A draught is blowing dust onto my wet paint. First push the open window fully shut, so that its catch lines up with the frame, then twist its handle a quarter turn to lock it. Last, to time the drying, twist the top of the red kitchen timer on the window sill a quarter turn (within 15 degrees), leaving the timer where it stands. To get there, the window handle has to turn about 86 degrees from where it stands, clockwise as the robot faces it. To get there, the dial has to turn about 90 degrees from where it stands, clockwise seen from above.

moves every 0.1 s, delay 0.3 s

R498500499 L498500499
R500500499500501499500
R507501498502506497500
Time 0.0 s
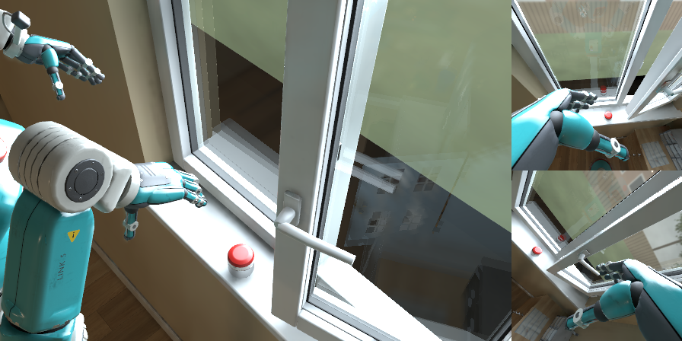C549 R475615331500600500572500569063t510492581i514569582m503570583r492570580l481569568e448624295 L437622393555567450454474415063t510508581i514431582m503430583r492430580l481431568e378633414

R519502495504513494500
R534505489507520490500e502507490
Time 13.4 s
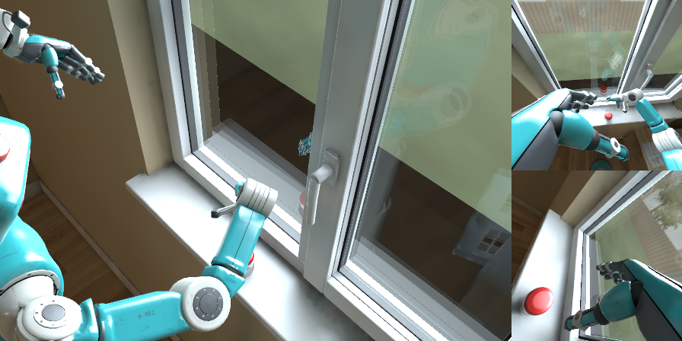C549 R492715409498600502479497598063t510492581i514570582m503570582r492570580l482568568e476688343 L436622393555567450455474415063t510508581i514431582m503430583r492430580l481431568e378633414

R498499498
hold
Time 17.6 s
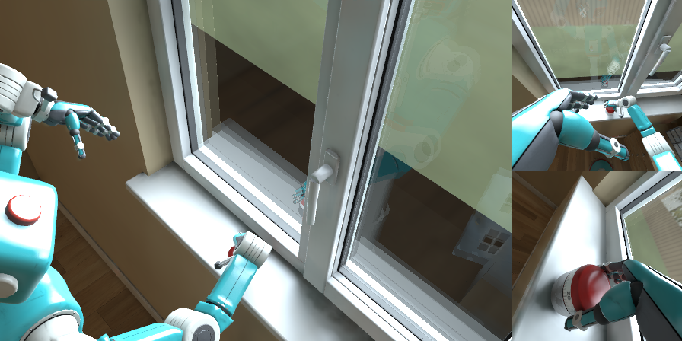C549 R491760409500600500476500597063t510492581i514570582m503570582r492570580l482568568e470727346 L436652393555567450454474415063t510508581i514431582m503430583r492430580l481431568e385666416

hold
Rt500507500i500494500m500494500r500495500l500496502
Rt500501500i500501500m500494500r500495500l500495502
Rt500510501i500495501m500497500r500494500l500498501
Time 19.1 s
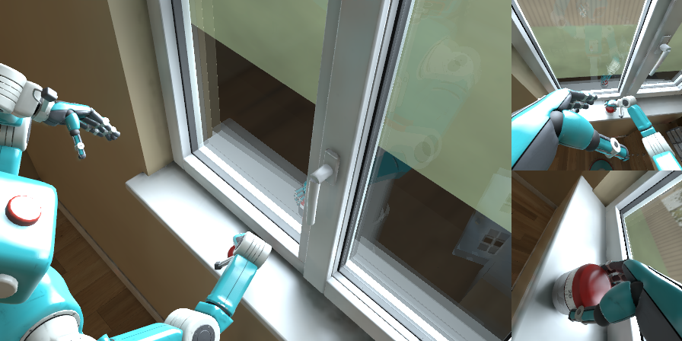C549 R491761409500600500476500597055t511500582i514565583m503565582r491561580l482560571e470727346 L436652393555567450454474415063t510508581i514431582m503430583r492430580l481431568e385666416

R499510498499509500500t503542489
R499511498499518500500
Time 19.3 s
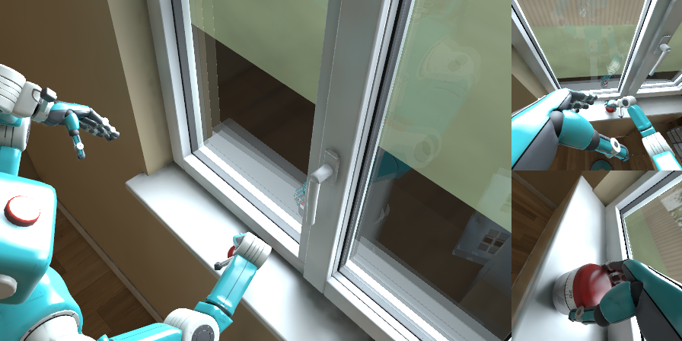C549 R491761409500600501476499597055t510499582i514565583m503565582r491561580l482560571e470727347 L436652393555567450454474415063t510508581i514431582m503430583r492430580l481431568e385666416

R499511498499527500500
R499512498499533501500
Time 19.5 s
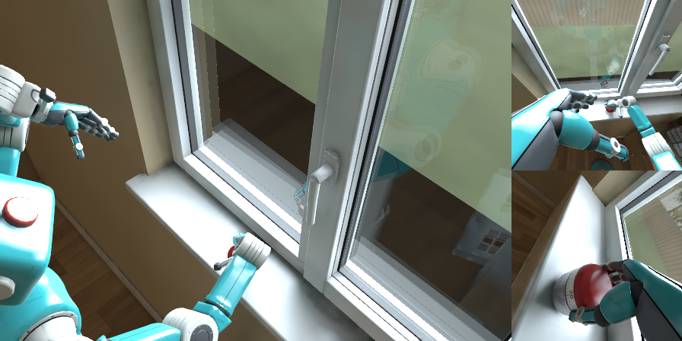C549 R491761409501600501479499598055t509499582i514565583m503565582r491561580l482560571e470728346 L436652393555567450454474415063t510508581i514431582m503430583r492430580l481431568e386666416

R499512498499537501500
R499512498499540501500
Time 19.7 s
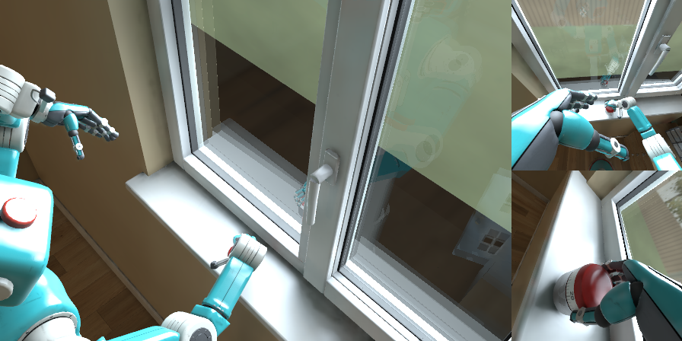C549 R491761409501600501494499600055t508500582i515565582m503565582r491561580l482560571e469730344 L436652393555567450454474415063t510508581i514431582m503430583r492430580l481431568e386666416

R499512498500541501500
R500512498500541501500 L501500500
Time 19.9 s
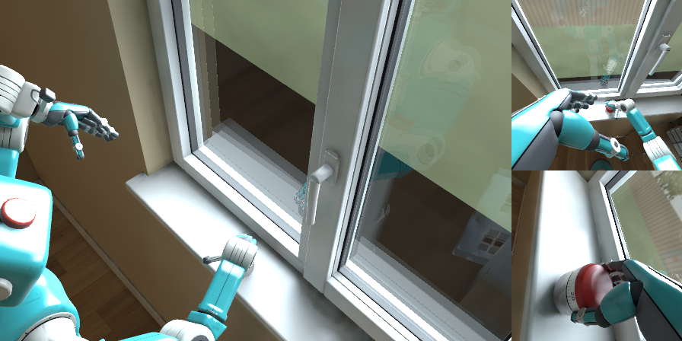C549 R490761409501600501519499598055t508500582i515565582m503566582r491561580l482560571e468733342 L436652393555567450454474415063t510508581i514431582m503430583r492430580l481431568e386666416

R500512497499540501500
R500512497499540501500
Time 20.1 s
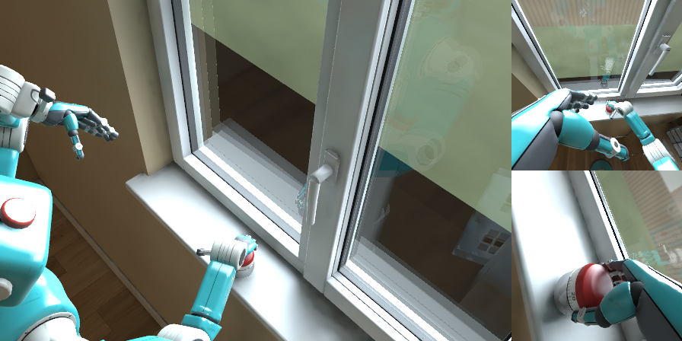C549 R490761409501600501546499589055t507500582i515565582m503566582r491562580l482560571e465735343 L436652393555567450454474415063t510508581i514431582m503430583r492430580l481431568e386666416

R500512497499539501500
R500512497499534501500
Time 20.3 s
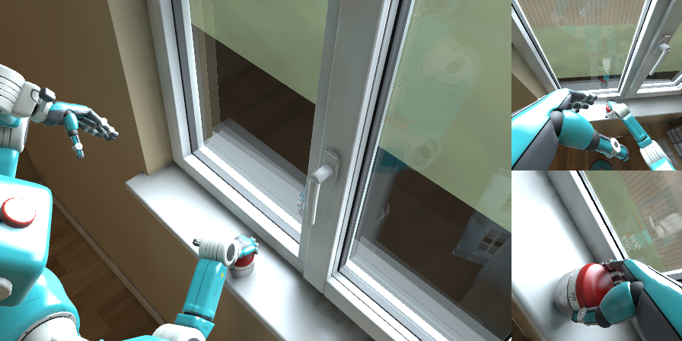C549 R490761409501600501574499567055t507501582i515566582m503566582r491562580l482560571e463736346 L436652393555567450454474415063t510508581i514431582m503430583r492430580l481431568e386666416

R500512497499528501500
R500512497499522501500
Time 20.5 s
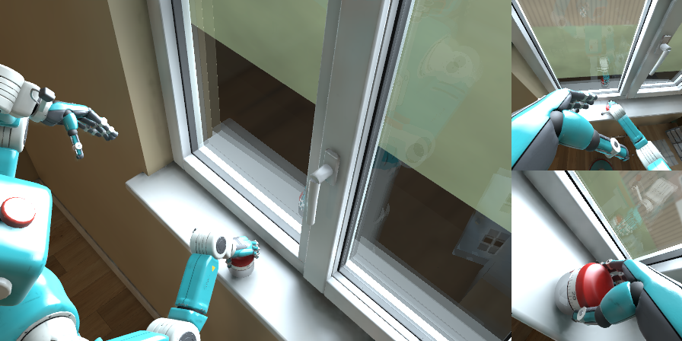C549 R490761409501600501590499544055t507501582i515566582m503566582r491562580l482560571e460736350 L436652393555567450454474415063t510508581i514431582m503430583r492430580l481431568e386666416

R500512497499516501500
R500512496499510501500
